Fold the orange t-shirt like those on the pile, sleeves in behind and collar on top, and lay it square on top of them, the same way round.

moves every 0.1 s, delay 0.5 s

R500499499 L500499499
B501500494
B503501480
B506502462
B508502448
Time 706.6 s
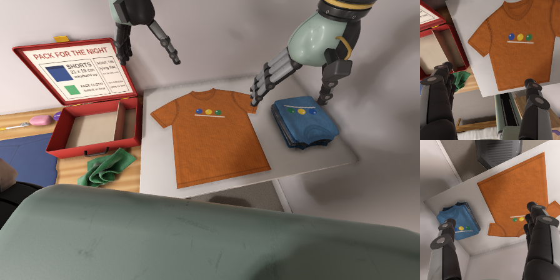C559 R543557313500600501401500512126t500425645i523574647m500574647r477574647e602479262 L457560356499600500599500488126t500576645i523426647m500426647r477426647e413482294

B509502441
B508502444
B507502453
B504502469
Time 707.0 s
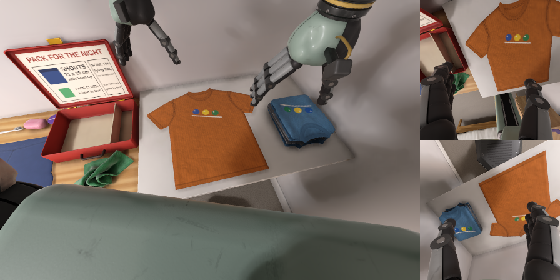C559 R543557314500600501401500512126t500425645i523574647m500574647r477574647e602479262 L457560356500600500599500488126t500576645i523426647m500426647r477426647e413482294

B501501488
hold
hold
R500500499
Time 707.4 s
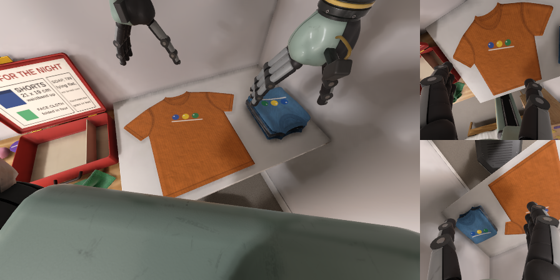C559 R543557313500600501401500512126t500425645i523574647m500574647r477574647e601479262 L457560356499600500599501488126t500576645i523426647m500426647r477426647e412482292

hold
hold
hold
hold
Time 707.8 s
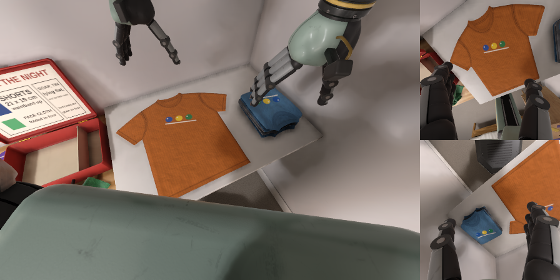C559 R543557313500600501401500512126t500425645i523574647m500574647r477574647e602479262 L457560356499600500599501488126t500576645i523426647m500426647r477426647e413482294

R499502498500499500500t500501500 L500502500500499500500t500499500i500501500m500501500r500501500
R498505498i500499500m500499500r500499500 L502505503t500498500i500502500m500502500r500502500
R496509498500498500500t500502500 L503508506500498500500t500497501
R495512497500497500500t500507502i500496501m500496501r500496501 L504511507500497500500t500493502i500504501m500504501r500504501
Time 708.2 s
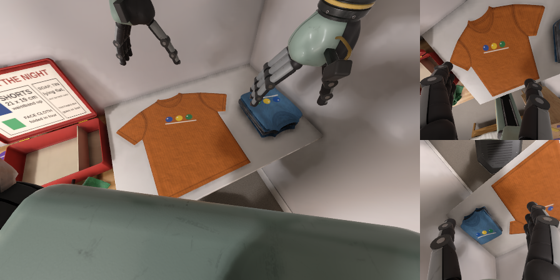C559 R543557313500600501401500512126t500425645i523574647m500574647r477574647e601479262 L457560356499600500599501488126t500576645i523426647m500426647r477426647e413482294

R494515497500495500500t500502500i500498500m500498500r500498500 L505515509500496500500t500498500i500502500m500502500r500502500
R492517496500495500500t500504500i500496500m500496500r500496500 L505517511500495500500t500498500
R492519496501495500500t500502499i500497499m500497499r500497499 L505518512500494500500t500492502i500505501m500505501r500505501
R492520496500494500500t500502499i500496499m500496499r500496499 L506518512501494499500t500500499i500502500m500502500r500502500
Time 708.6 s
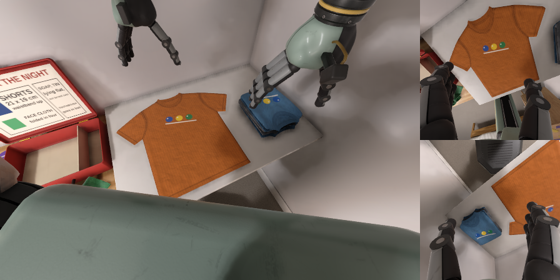C559 R542559313500600500401500511126t500426645i523573647m500573647r477573647e602480263 L458562358499600500599501490126t500574645i523428647m500428647r477428647e414483296

R492519496500495500500t500502499i500496499m500496499r500496499 L506518512501495499500t500498499i500504500m500504500r500504500
R492519495500495501500t500503500i500495500m500495500r500495500e496504510 L506518512500495500500t500498498i500503499m500503499r500503499
R492518496500495501500t500503500i500495500m500495500r500495500 L506518512500495500500t500498499i500503499m500503499r500503499
R492519496500494500500t500504500i500494500m500494500r500494500 L506518512501495500500t500496499i500503499m500503499r500503499
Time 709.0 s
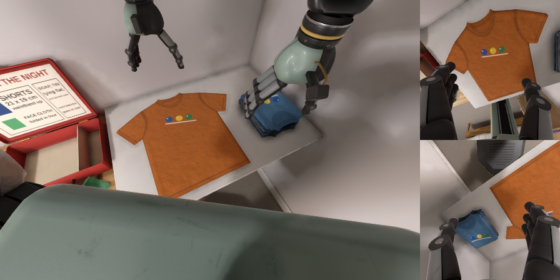C559 R539567312500600501400500503120t500431646i523568647m500568647r477568647e602482267 L460570363499600499600501497121t500570646i523431647m500431647r477431647e416487301

R492519496500494500500i500495500m500495500r500495500 L505518512501495500500i500504500m500504500r500504500
R492519496500495500500t500504499i500495500m500495500r500495500 L505518513500494500500t500496500i500505500m500505500r500505500
R492519496500495500500t500507499i500495500m500495500r500495500 L506518513500494500500t500494500i500505500m500505500r500505500
R492519496501495500500t500504500i500494500m500494500r500494500 L506518512501495500500t500491500i500505500m500505500r500505500
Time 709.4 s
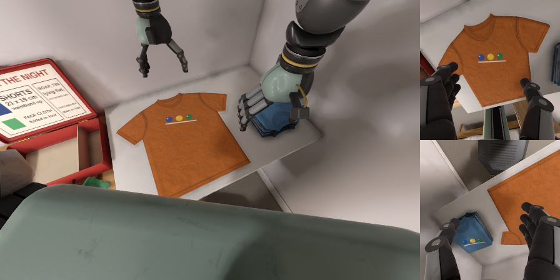C559 R535576310500600500400500495112t500434645i523563646m500563646r477563646e600484272 L463578369500600499600500505112t500566645i523436647m500436647r477436647e419492308

R493519496501495500500t500506500i500495500m500495500r500495500 L505518512501495499500t500491500i500505500m500505500r500505500
R492519496500495501500i500495500m500495500r500495500 L505518512500495499500t500492500i500505500m500505500r500505500
R492519496500494501500t500507500i500495500m500495500r500495500e491506513 L506518512500495500500t500493500i500505500m500505500r500505500
R493519496500494500500t500504500i500495500m500495500r500495500e489505512 L506518512500495500500t500494500i500505500m500505500r500505500e511520515
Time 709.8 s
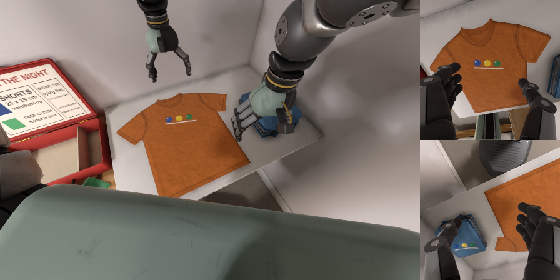C559 R531585309500600500401500487101t500438645i523557646m500557646r477557646e597487278 L465586375499600499599501513103t500562645i523441647m500441647r477441647e423497313

R492519496500495500500t500507500i500495500m500495500r500495500e488507514 L506518512500494500500t500494500i500505500m500505500r500505500e510522514
R492519496500495500500t500505500i500495500m500495500r500495500 L505518512501494500500t500494500i500505500m500505500r500505500
R492519496500495500500t500507500i500495500m500495500r500495500 L505517512501495500500t500494500i500505500m500505500r500505500
R492518496500495500500t500504500i500495500m500495500r500495500 L506517512500495500500t500494500i500505500m500505500r500505500
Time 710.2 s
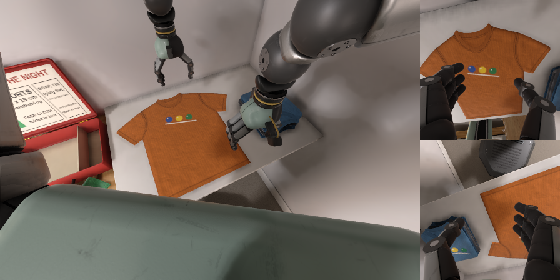C559 R528595308500600500403500478088t500445645i523550646m500550646r477550646e594489284 L468596381500600500598500522087t500552645i523447646m500447646r477447646e427503318

R492518496500495500500t500507500i500495500m500495500r500495500 L506518512500495500500t500494500i500505500m500505500r500505500
R493519496500495500500t500504500i500495500m500495500r500495500 L506519512501495500500t500494500i500505500m500505500r500505500e513524512
R493520496501494500500t500507500i500495500m500495500r500495500 L506519512501495500500t500495500i500505500m500505500r500505500e514525511
R492519496501494501500t500504500i500495500m500495500r500495500 L504518512500495500500i500505500m500505500r500505500
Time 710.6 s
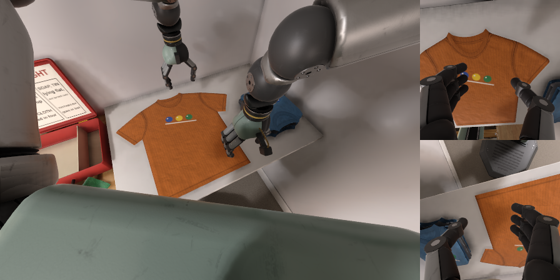C559 R524603306500600500404500470076t500450645i523544646m500544646r477544646e589492290 L470604387500600500595500530076t500546645i523453646m500453646r477453646e431511323

R493516496500496501500t500505500i500496500m500496500r500496500 L504515510500495500500t500496500i500505500m500505500r500505500
R495512497500497500500t500505500i500496500m500496500r500496500 L505512508500496500500t500496500i500505500m500505500r500505500
R496509498500497500500t500505500 L503508505501498500500i500505500m500505500r500505500
R497506498t500505500e494502503 L501505503501498500500t500494499i500503500m500503500r500503500
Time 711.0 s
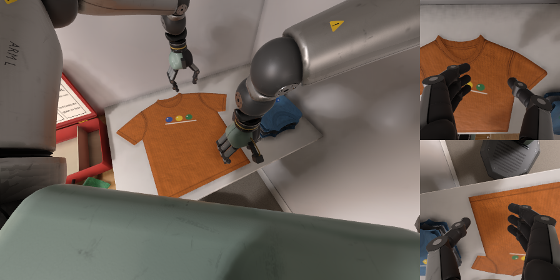C559 R520612305500600500407500462065t500456645i523539646m500539646r477539646e583497296 L473613393500600500593500537065t500541645i523458646m500458646r477458646e437520328

Ri500498500m500498500r500498500e496500501 Lt500489498i500505500m500505500r500505500
Rt500501500i500499500m500499500r500499500 L501500498t500499500i500501500m500501500r500501500
Rt500502500i500499500m500499500r500499500 Li500501500m500501500r500501500
Rt500501500i500501500m500501500r500501500 Lt500505501
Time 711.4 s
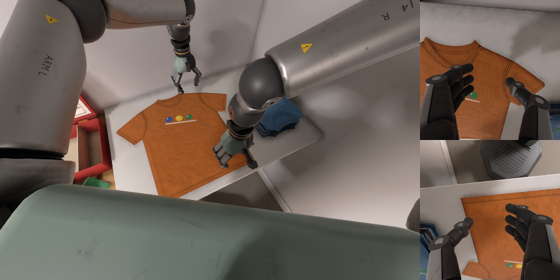C559 R518617304500600500409500458057t500460645i523535646m500535646r477535646e579501300 L474618396500600500591500541057t500538645i523463646m500463646r477463646e442525330

L500499499
hold
hold
R500499498
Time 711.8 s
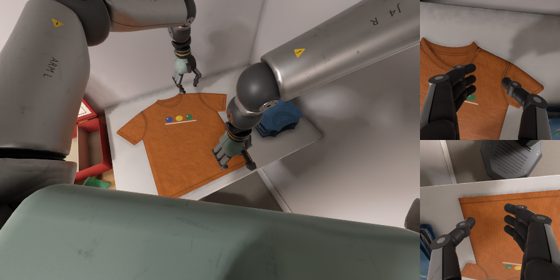C559 R518618304500600500409500458053t500463645i523534646m500534646r477534646e578500300 L475618397500600500590500543050t500534645i523466646m500466646r477466646e443526330

hold
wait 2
R500506499 L500506498
R500512499 L500512498
R500514500500499500500 L500515498499500501500
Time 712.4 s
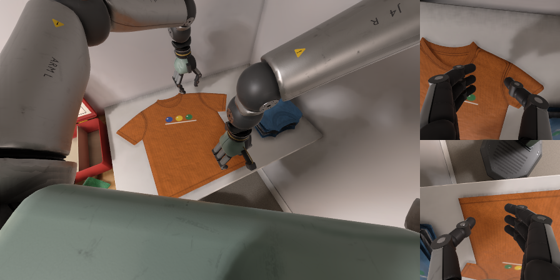C559 R518618304500600500409500458053t500464645i523535646m500535646r477535646e578500300 L475618397500600500591500542052t500536645i523466646m500466646r477466646e443526330

R500514500 L499514498
R500515499500500501500 L500513498
R500514499 L500513498e503516503
R501514499 L500514498500500501500e505518503
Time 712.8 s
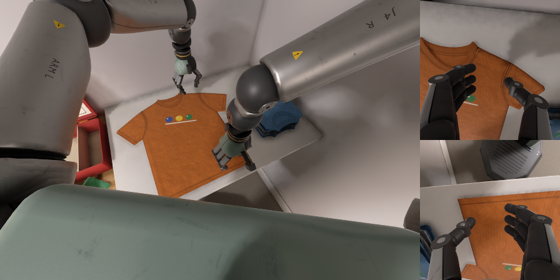C559 R518622304500600500409500458053t500464645i523535646m500535646r477535646e578502302 L474622397500600500590500543052t500536645i523466646m500466646r477466646e443528330

R501513499 L499513497
R500508499 L500507498
hold
hold
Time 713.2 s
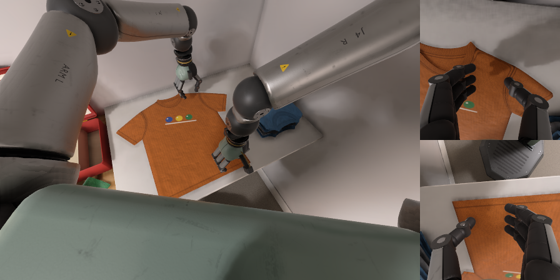C559 R518627304499600500410499457053t500464645i523535646m500535646r477535646e576507305 L475627397499600499591501542052t500536645i523466646m500466646r477466646e444532331

hold
hold
hold
L500498498
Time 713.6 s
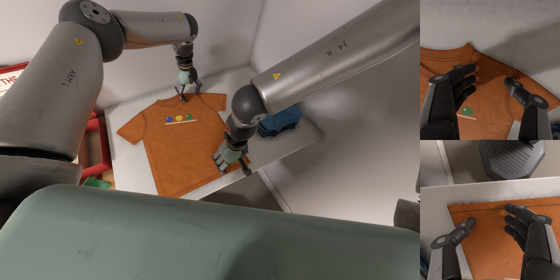C559 R518631304499600500410499457053t500464645i523535646m500535646r477535646e576510306 L474631396498600499591502542052t500536645i523466646m500466646r477466646e444535332

hold
L500498498
hold
L500499498
R500500499
R500501499 L500500498
R500502499 L500502498
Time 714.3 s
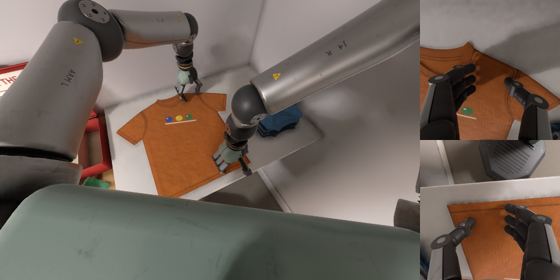C559 R518631304499600500410499457053t500464645i523535646m500535646r477535646e576510307 L474631396498600499591502542052t500536645i523466646m500466646r477466646e444535332

L500503499
R500501499 L500502499
R500502499 L500502498
R500502499 L500502498
R500502499 L500502498
R500502499 L500503498
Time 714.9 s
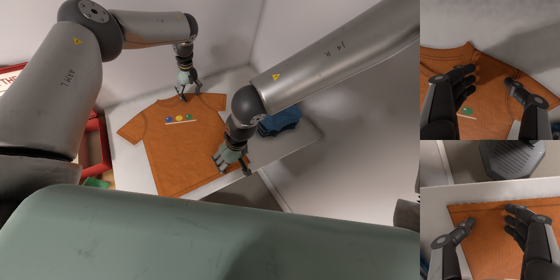C559 R518632304499600500410499457053t500464645i523535646m500535646r477535646e575510307 L474632396498600499591502542052t500536645i523466646m500466646r477466646e444536332

R500502499
Ri500499500m500499500r500500501
Li500499500
Rt500501500
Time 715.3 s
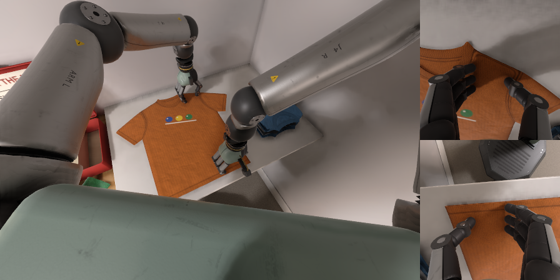C559 R518633304499600500410499457053t500464645i523535646m500535646r477535646e575511307 L474633396498600499591502542052t500536645i523466646m500466646r477466646e444536332

R500502499499500500500i500500501m500500501
hold
Li500499501m500499501
Rt500502500i500498500m500498500r500498500 Lt500498500i500501500m500501500r500501500
Rt500503500 Lt500497500
R501502499500500500500t500509498i500495499m500495499r500495499 Lt500491499i500504500m500504500r500504500
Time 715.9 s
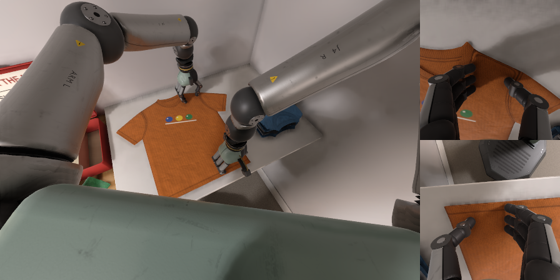C559 R518633305499600500410498457053t500463645i523534646m500534646r477534647e575511308 L474633396498600499591502542052t500536645i523466646m500466646r477466646e444536332

Rt500515497i500492499m500492499r500492499 Lt500486497i500507499m500507499r500507499
Rt500518496i500490498m500490498r500490498 Lt500483496i500509499m500509499r500509499
R500501499t500518495i500489498m500489498r500489498 Lt500483495i500511498m500511498r500511498
Rt500512497i500491499m500491499r500491499 Lt500488497i500509499m500509499r500509499
Rt500506500 Lt500493499m500507499r500507499
R501501498t500500502r500497501 L500502499t500499501m500504500r500504500
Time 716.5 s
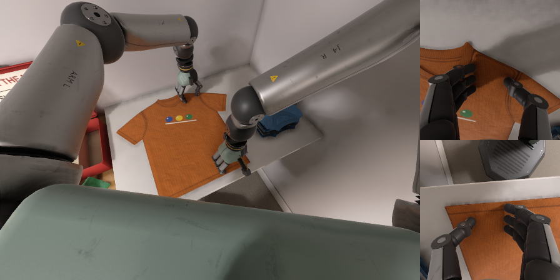C559 R518633305498600499410498457047t500467644i523532646m500532646r477532646e576512308 L475633396498600499591502542047t500532645i523467646m500467647r477467646e444536332

Rt500497503i500499501m500499501 Lt500503503i500501501m500502501r500502501
R501501499t500496502 Lr500500501
R501502499t500496502r500500501 Lt500504502m500500501
Ri500500501m500500501 L500503498i500500501r500500501
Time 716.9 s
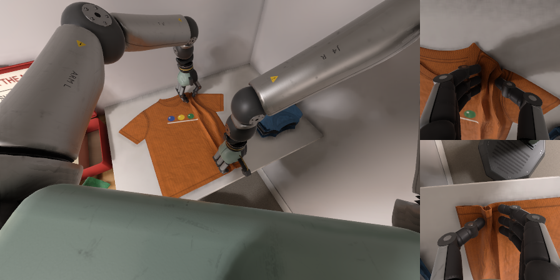C559 R518633304498600499410498457017t500485640i523520645m500520645r477520645e576512308 L474633396498600499591502542018t500515640i523479645m500479645r477479645e444536332

Rt500496502i500501501m500501501r500501501 Lt500504502i500499501m500499501r500499501
Rt500494502i500504501m500504501r500503501 Lt500506502i500497501m500497501r500497501
R501502499t500493502i500505501m500505501r500505501 Lt500508502i500496501m500496501r500496501
Rt500493502i500505501m500505501r500505501 Lm500496501r500496501
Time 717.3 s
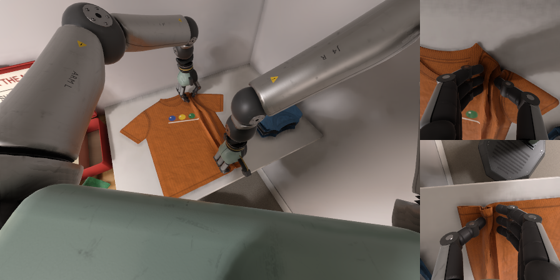C559 R518633304498600499410498457019t500482643i523519645m500519645r477519645e576512308 L474633396498600499590502543019t500517643i523480645m500480645r477480645e444537332

R500502499t500492502i500505501m500505501r500505501 L500503498t500508502m500496501r500496501
Rt500497501i500501501m500501501r500501501 Lt500503501i500499501m500499501r500499501
Rt500501500i500499500m500499500 Lt500500501
Rt500505499i500497500m500497500r500497500 L500503498t500495499i500501500m500502500r500503500
R501502500t500508498i500496499m500496499r500496499 Lt500491498i500503499m500504499r500504499
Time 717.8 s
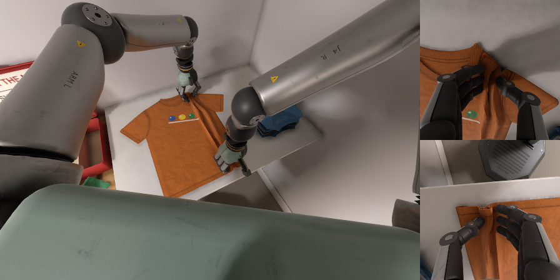C559 R518633304498600499410498457023t500480644i523521646m500521646r477521646e576512308 L474633396498600499591502542024t500520644i523479646m500479646r477479646e444537332

Rt500509498i500495499m500495499r500496499 Lt500489497i500505499m500506499r500506499
Rt500513495i500492498m500493498r500493498 L500502498t500485495i500508499m500508498r500509498
R500501499t500514495i500492498m500492498r500492498 Lt500485494i500509498m500509497r500509497
Rt500514494i500491498m500491498r500491498 L500502499t500486494i500509498m500509497r500509497
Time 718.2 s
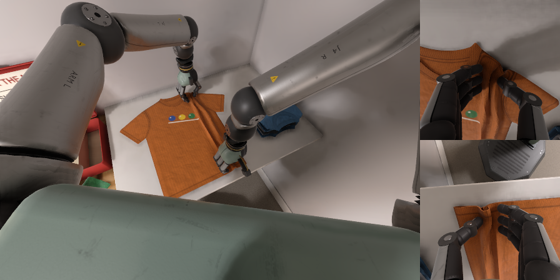C559 R518633304498600499410498457025t500479644i523521646m500522646r477522646e576512308 L474633396498600499591502542026t500522644i523478646m500478646r477478647e444536332

Rt500509497 Lt500492498m500507499r500507499
R501501499t500505499r500496500 L500502498t500498500i500502500m500504500r500503500
Rt500501501i500499501m500496500r500499501 Lt500501502i500500501m500503501r500501501
R500502499t500498502i500501501m500497500r500501501 Lt500503502i500499501r500499501
